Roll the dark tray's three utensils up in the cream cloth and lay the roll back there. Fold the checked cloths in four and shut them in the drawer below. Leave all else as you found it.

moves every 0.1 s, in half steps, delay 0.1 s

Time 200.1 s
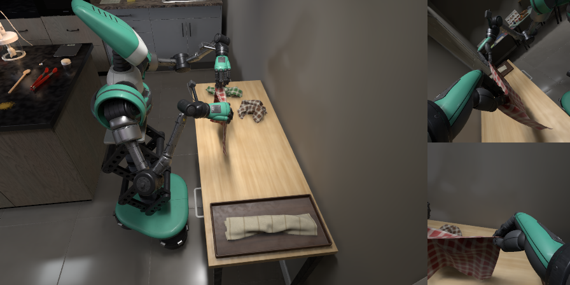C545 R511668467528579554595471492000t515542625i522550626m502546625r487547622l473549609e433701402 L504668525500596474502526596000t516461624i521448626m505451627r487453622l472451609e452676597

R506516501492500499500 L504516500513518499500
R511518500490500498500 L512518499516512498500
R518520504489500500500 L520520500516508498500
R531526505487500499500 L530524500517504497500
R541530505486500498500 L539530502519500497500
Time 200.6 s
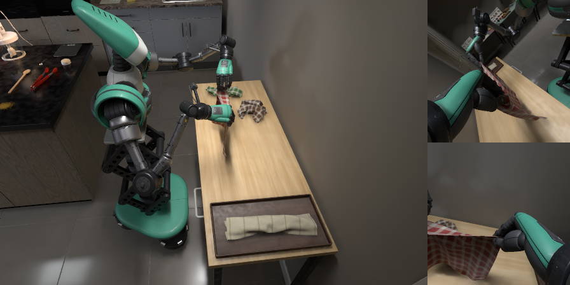C545 R513673467529583548595470494000t515542625i522550626m502546625r487547622l473549609e433700401 L507673525498599487515514598000t516461624i521448626m505451627r487453622l472451609e456672592

R546532505486500498500 L545534502519498497500
R544532504487500499500 L545534502517498497500
R539532506490500498500 L541534501511494496500
R535534505490500498500 L536534503503490497500
R532534506490500498500 L531534503501488498500
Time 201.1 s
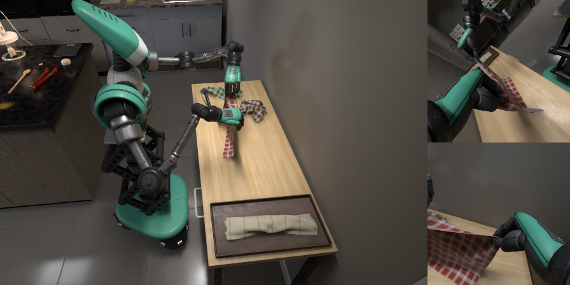C545 R524681469530587538595468498000t515542625i522550626m502546625r487547622l473549609e437699403 L518681527500600501513499599000t516461624i521447626m505450627r487453622l472451609e460668586

R531536505489500500500 L531536503500486500500
R531536503490500498500 L532538501500486500500
R534536502490500498500 L534538502498486499500
R533536504492500499500 L534536502499486497500
R532536506490500498500 L533534504499484497500
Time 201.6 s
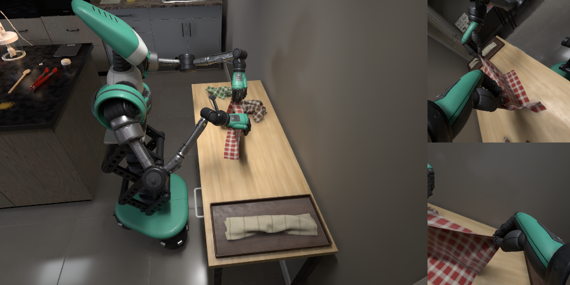C545 R533691469531590530594467501000t515542625i522551626m502546625r487547622l473549609e440700406 L526691527499600500502500600000t516461624i521447626m505450627r487453622l472451609e460671584

R532534506491502496500 L533534504496482498500
R533534504492502494500 L535534505496480498500
R533534504492500494500 L535534505495480498500
R535534505490500493500 L535534505495480498500
R535532505490502493500 L536534503495480498500
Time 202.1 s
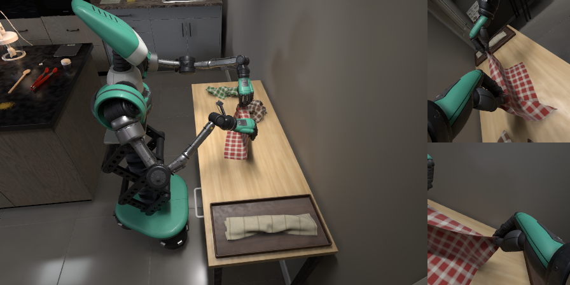C545 R541699470534591523593464503000t515542625i522551626m502546625r487547622l473549609e442702410 L535699528501600498487502599000t516461624i521447626m505450627r487453622l472451609e460673582

R534532506490502493500 L536532503496480498500
R535532505490502493500 L537532505496480498500
R535532505492500494500 L535530505495482498500
R529526504494500495500 L529524504496484498500
R519516502495500496500 L521518503498488499500
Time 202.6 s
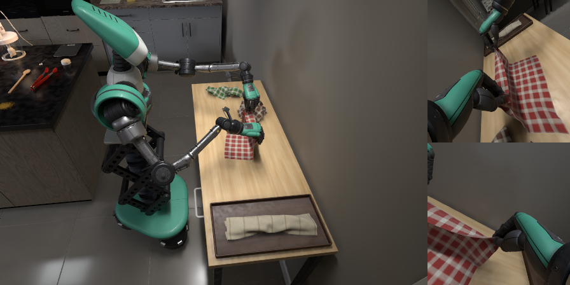C545 R551709472539591515591460506000t515542625i522551626m502546625r487547622l473549609e445703415 L545709530502600493469507595000t517461624i521447626m505450627r487453622l472451609e461675579

R508508501
hold
hold
L500500500
hold
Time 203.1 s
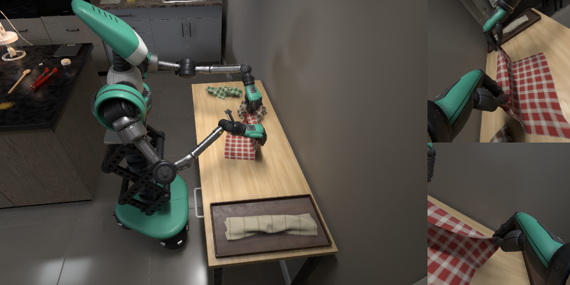C545 R554711472541590513590458507000t515542625i522551626m502546625r487547622l473549609e446704417 L548711530503600493464508593000t517461624i521447626m505450627r487453622l472451609e461675577

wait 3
R501498498
L498498499
hold
R498498499 L499498502
hold
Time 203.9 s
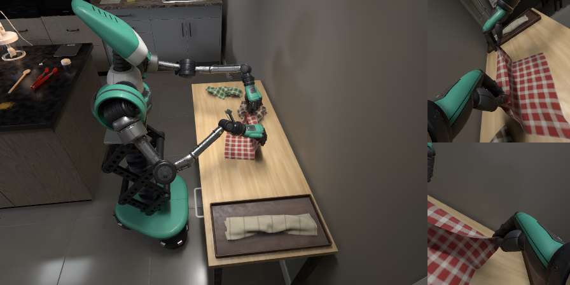C545 R554711472541590513590458507000t515542625i522551626m502546625r487547622l473549609e446704417 L548711530503600493464508593000t517461624i521447626m505450627r487453622l472451609e461675577

hold
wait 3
R490502502499502497500 L495502502500504500500
R478504505499504493500 L492506503500508500500
R465508509499508488500 L488510508502512501500
R460510511498508486500 L483512508504514502500
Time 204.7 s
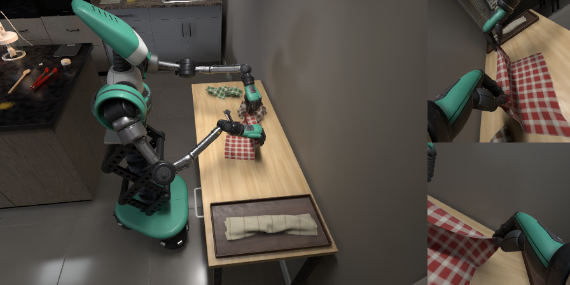C545 R552712472543589512590456505000t515542625i522550626m502546625r487547622l473549609e444705416 L547712530503600493467508594000t517461624i521447626m505450627r487453622l472451609e461675578

R458512512496508485500 L481514509504516502500
R458512512498508486500 L479516508504518502500
R457514509498508486500e457524503 L477518507504518502500
R459516508498508486500e458520501 L478518505504516500500e495504511
R460518506497508488500 L476518505504514500500
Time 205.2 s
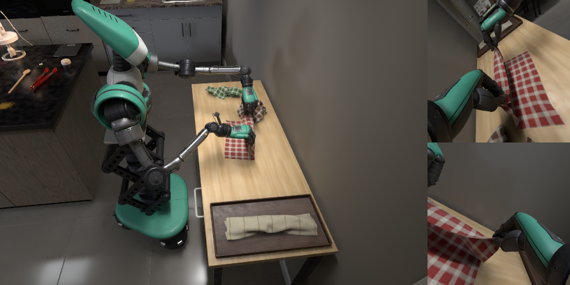C545 R542714475555583507583445500000t515542625i522550626m502546625r487547622l473549609e433712417 L542716532501600495480505598000t516461624i521447626m505450627r487453622l472451609e460676578

R460518506496506489500 L473518506502512501500
R460522506495506491500 L468522503502512501500
R462524507497506492500 L468522503502512501500
R463528505497506492500 L468524503502512501500
R463528503495506491500 L466526502502510501500
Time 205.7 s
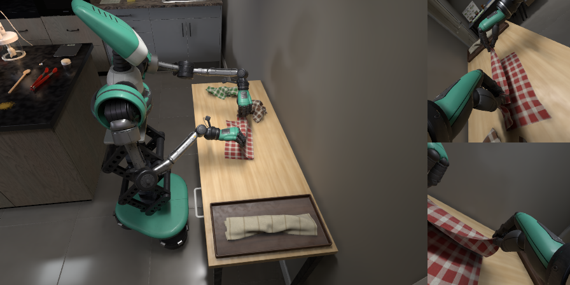C545 R532720476563578501578437497000t515542625i522550626m502546625r487547622l473549609e422716418 L535721533501600498492502600000t516461624i521447626m505450627r487453622l472451609e457680582

R465530504495506491500 L468526503502510501500
R467530505495506491500 L471526502502512501500
R471532502497504492500 L472530503502510501500
R473532501e472502499 L473532501
R473534501500500496500e476500496 L476534500500504500500
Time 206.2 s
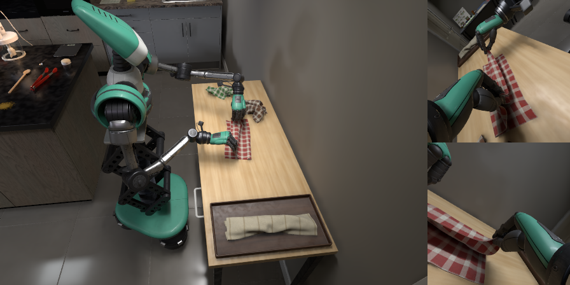C545 R523727476569573495572431496000t515542625i522550626m502546625r487547622l473549609e411719420 L527728534500600499502501600000t516461624i521447626m505450627r487453622l472451609e453685586

R475534502500500496500e475500498 L478534501500504500500
R475538502500500496500e474500499 L478536501500504500500
R477536503 L479536502500504500500
R482530501499500497500 L484532502
R488522501 L489522500500502500500
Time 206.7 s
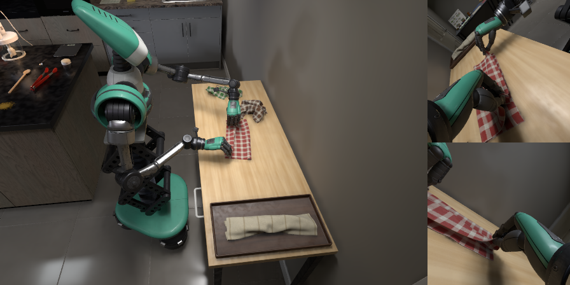C545 R517736477571570495570429496000t515542625i522550626m502546625r487547622l473549609e405719420 L521737534500600500505500600000t516461624i521447626m505450627r487453622l472451609e449690588

R496512500501500498500 L494512499
hold
hold
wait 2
R502498501t503526488m502494497 L504500502t502475489i499517493m500510495
R504498500t502517492i498490496m502499498r500505500l499504500 L505502502t501486494i500506497m499500497r499492501l498493502
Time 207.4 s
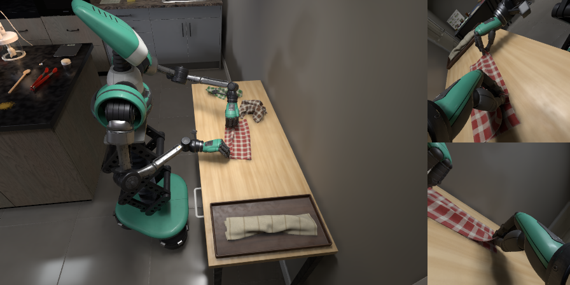C545 R516739477572569495569428495000t515542625i522550626m502546625r487547622l473549609e403719420 L520741534500600500506500600000t516461624i521447626m505450627r487453622l472451609e448692589

R504498500t500500498i499504499m501510500r500509500l499510501 L507502503t500509500i501486501m499484500r498476502l498478502
R504498500t500488499i500513500m500514500r499521502l499519501 L507502503t500526501i503477500m501472499r499469501l500470500
R503496499t500485500i500515499m501519501r500515501l500515500 L506500505t499530501i501475500m501469500r501473500
Rt500485501i500513499m501513500r500510499l501508499 L503500503t499522500i500484499m501482499r502486498
Rt500494501i500506500m501506500l501503499 L502500505t500508499i500490499m500492499r502494498l502492499
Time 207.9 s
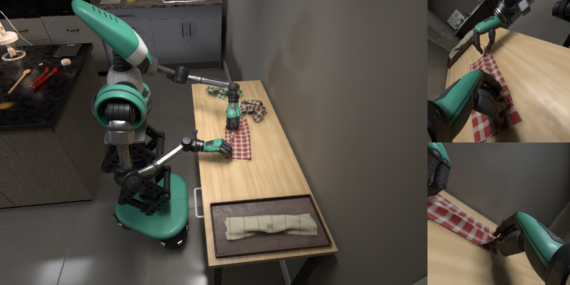C545 R517739477572569495569428495011t515534624i521560625m503560625r487564623l471565610e404719420 L521741535500600500506500600038t515480625i521428626m504426626r486424623l471423611e449691587

Ri500501501r500501499 L502500505i500496499m500499499l501495499
R499498502t500501500 L502498505
L502500505r500499500
R497498501 L501500507
L500500509
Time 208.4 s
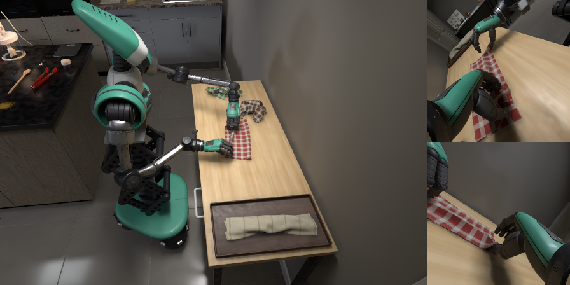C545 R517738477572569495569428495023t515528624i521566626m504566625r487566621l472568609e404719420 L522741536500600500506500600055t515488624i521419625m504418625r488418621l472416609e449691588

R496498498 L499498508
R496498498 L499500508
R496498500 L500500509
R496498500 L500500509
R493498501 L500498509
